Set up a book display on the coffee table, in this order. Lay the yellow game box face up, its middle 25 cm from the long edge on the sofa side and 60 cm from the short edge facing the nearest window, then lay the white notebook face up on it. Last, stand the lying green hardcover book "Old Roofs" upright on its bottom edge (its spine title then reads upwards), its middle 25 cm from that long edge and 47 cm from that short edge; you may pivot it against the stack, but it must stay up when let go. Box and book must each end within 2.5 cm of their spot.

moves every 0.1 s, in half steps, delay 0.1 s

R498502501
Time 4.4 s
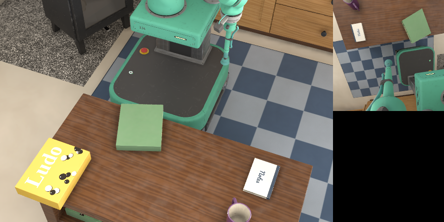C551 R550812566500600500407500538040e509687637

R487502495
R466504487
R441512476
R420522468
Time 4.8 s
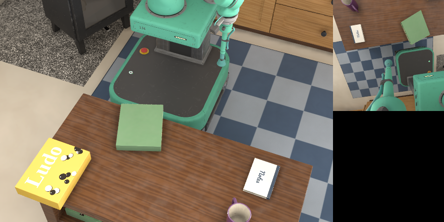C551 R543813563500600500407500537040e507687636

R409528463
R406530461
R403534460
R402536460
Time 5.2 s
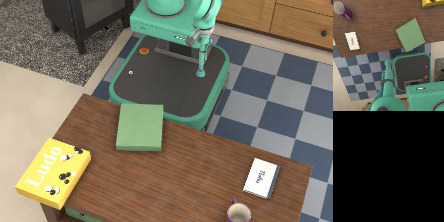C551 R523820554501600501407500538040e503689630

R404534461
R405534459
R403534460
R404536461
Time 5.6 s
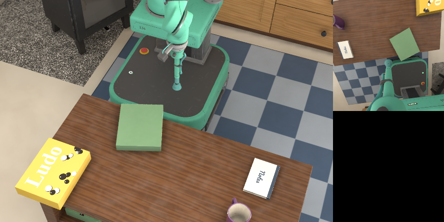C551 R501827545501600501407501538040e498693620

R404536461
R404536461
R406536461497500503500
R406536461
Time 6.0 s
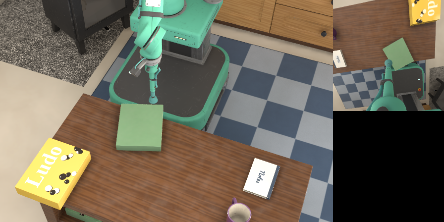C551 R478836535500600500407500537040e490699610

R403536460
R403536460
R406536461
R406536461
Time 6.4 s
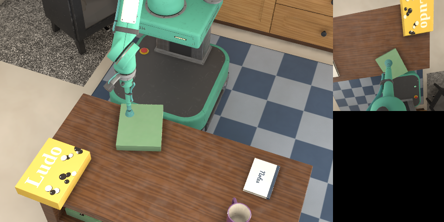C551 R459843527500600500407500537040e479707599

R406538461
R407538462
R407538462
R406536461
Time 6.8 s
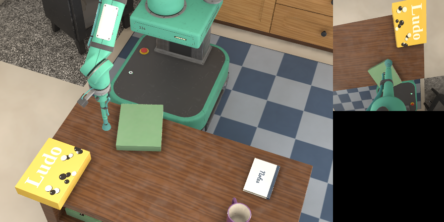C551 R438851518500600500407500538040e468719590

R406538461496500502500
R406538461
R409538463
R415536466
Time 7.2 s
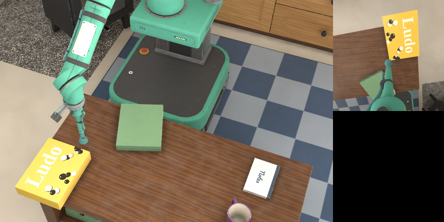C551 R417859509500600500407501538040e456735582

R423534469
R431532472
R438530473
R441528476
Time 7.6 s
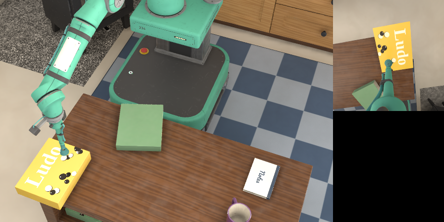C551 R402866502500600500407500538040e447752578

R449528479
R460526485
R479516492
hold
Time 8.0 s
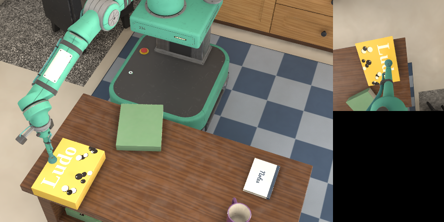C551 R393871499500600499407500538040e443766576

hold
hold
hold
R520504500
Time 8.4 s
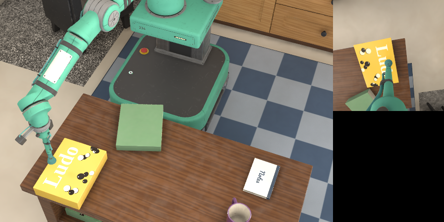C551 R393871499500600499407500538040e443766576

R540512497
R557524496502500499500
R562538497
R549544498
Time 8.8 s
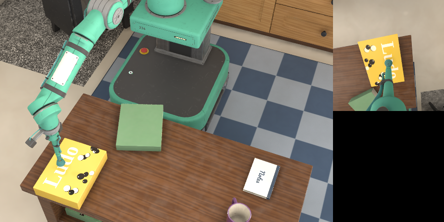C551 R404877498500600500407500538040e448763575

R530542500500500500460
R515538500
R504532500
R498516501
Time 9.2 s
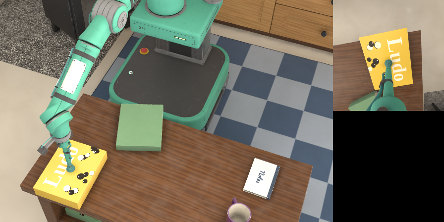C551 R409885498500600500407500538000e450766573

hold
hold
hold
hold
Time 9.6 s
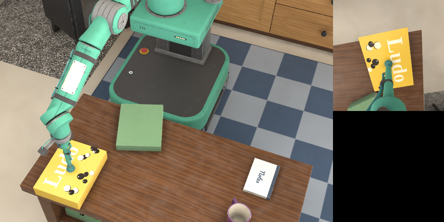C551 R409885498500600500407500538000e450767573

R500480500
R500456500
R497432497
R497430499
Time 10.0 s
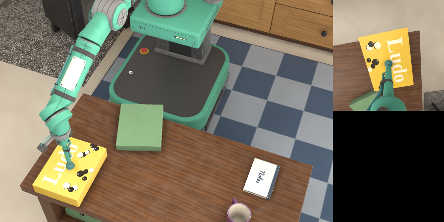C551 R409875498500600500407500538000e450760574

R499456498
R499486498
R500502500
hold
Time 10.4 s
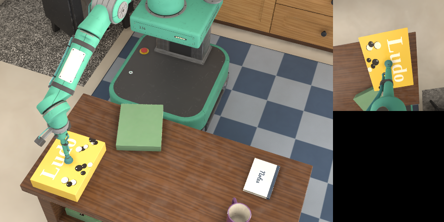C551 R409871498500600500407500538000e451757575

hold
hold
R499502498
hold
hold
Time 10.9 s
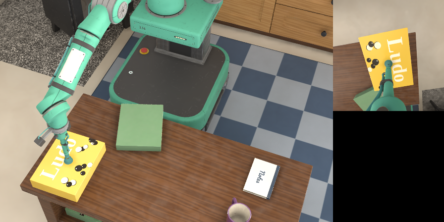C551 R408871498500600500407500538000e450757575

hold
R522500499
R549498496
R574494494
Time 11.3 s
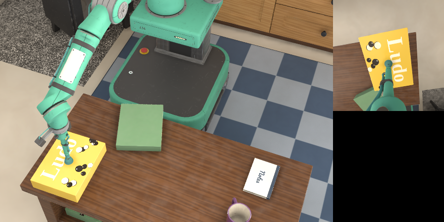C551 R414871497500600500407500538000e453754574

R593492492
R603492490
R605490491
R606490492
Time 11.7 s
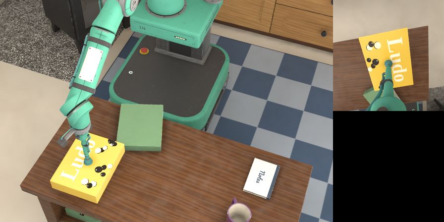C551 R433870496499600500407500538000e465746573

R605490491
R607492490501502497500
R607492490
R608494492
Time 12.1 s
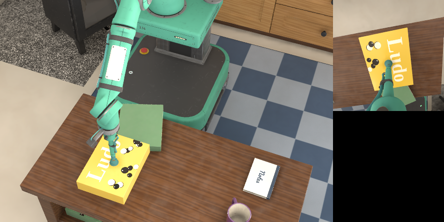C551 R457868494500600500408500539000e477741572

R607492490500500500500
R605494491
R605498491
R607502490
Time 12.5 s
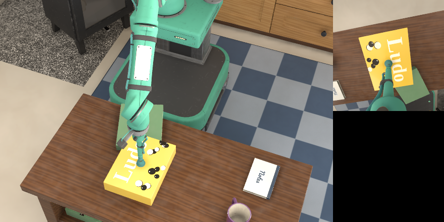C551 R480867492499600500408499539000e490739572

R607504490499502498500
R605508491
R605516491
R602530492
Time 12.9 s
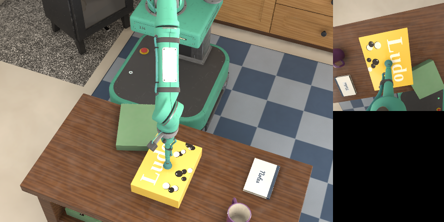C551 R504868490500600500408500540000e502742570

R591542493
R563552494
R535556495
R514548498
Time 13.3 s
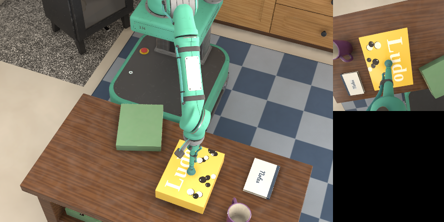C551 R522879489500600500408500540000e510752567

R504538498500500500530
R499518498
R498512501
hold
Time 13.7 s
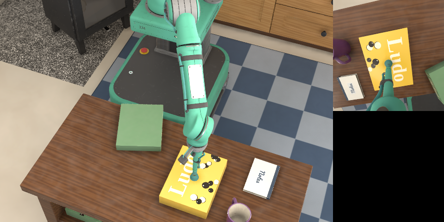C551 R523884489500600500408500540000e511755567

R499510503500500500500
hold
R497504503
R497504503
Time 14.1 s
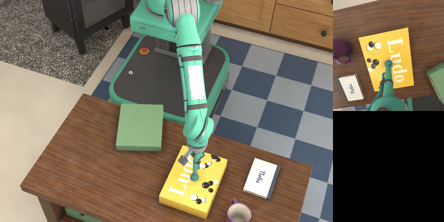C551 R523885488500600500408500540040e511755567

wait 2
R502484504
R513466505
R543462509
R575470511
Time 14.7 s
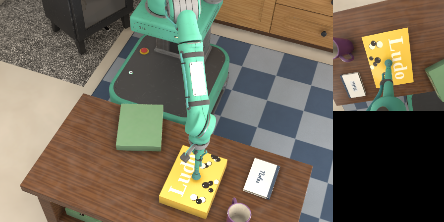C551 R530878489500600500408500540040e513751568

R594480511
R601490510
R603496511
R603500511
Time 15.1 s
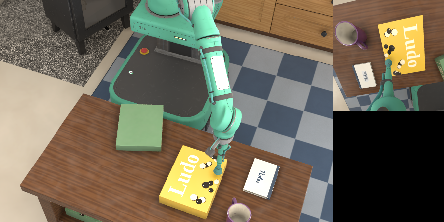C551 R550876491499600500408499540040e525752570

R605502510
R603508511
R601510510
R596514510
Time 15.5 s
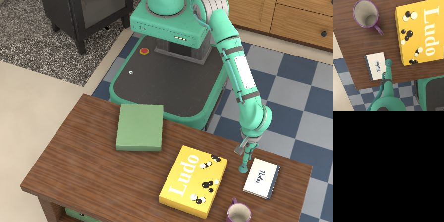C551 R575878494499600500408499540040e537760572

R578518509
R555520506
R529512502
hold
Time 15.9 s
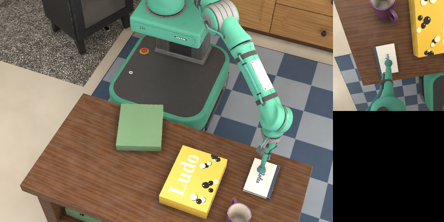C551 R586881495499600500408499540040e543769573

hold
hold
hold
hold
hold
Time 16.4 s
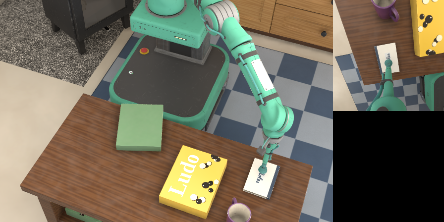C551 R586881495500600500408500540040e543768573

R498498501
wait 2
R501500502
hold
R500512500
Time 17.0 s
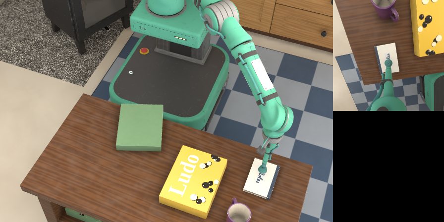C551 R586880495500600500408500540040e543768573

R498530501
R497546503
R498550501
R498548501499500498460
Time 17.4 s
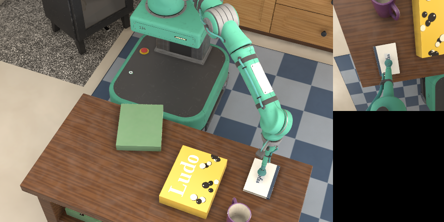C551 R585889495500600500408500540040e543775572

R500538500
R500524500
hold
hold
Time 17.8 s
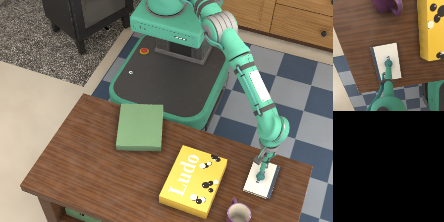C551 R585894495501600500408501540000e543779572

hold
hold
hold
hold
hold
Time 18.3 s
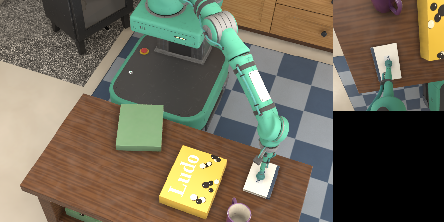C551 R585894495501600500408501540000e543779572

R502504499
hold
hold
hold
R500492500
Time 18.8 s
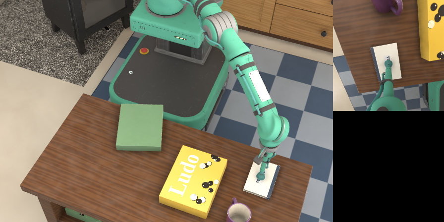C551 R586894495501600500408501540000e543780572

R500478500
R501460497
R499450498
R499450498501500502500
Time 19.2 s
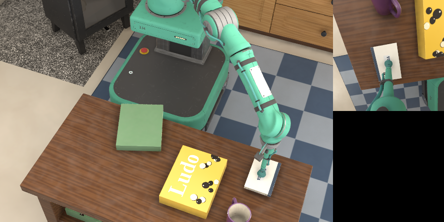C551 R586887495501600500408501540000e543772573

R499458498
R500478500
hold
hold
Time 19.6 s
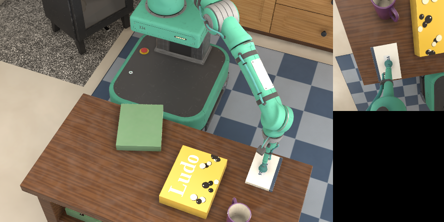C551 R586880495500600500408500540000e543768573

hold
R481488497
R461474495
R436464493
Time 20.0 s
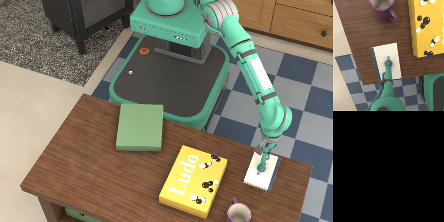C551 R582878494500600499408500540000e541763573

R414466494
R401466494
R396470493
R394476492502498499500
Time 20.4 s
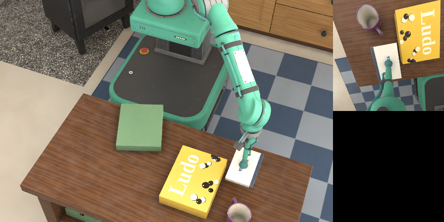C551 R561870493500600500408501540000e530750572

R393480490
R393488490
R393500490
R396518491
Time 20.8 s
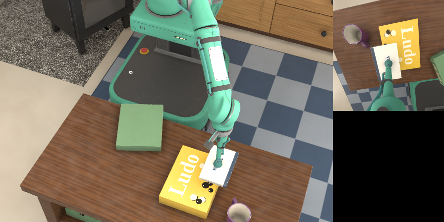C551 R537867491501600500408501539000e517743571

R405536492
R434552494
R466560498
R487552499
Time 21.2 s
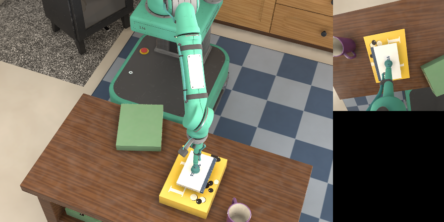C551 R522877490501600501408501539000e510749568

R497538497498500501530
R501520497
hold
hold
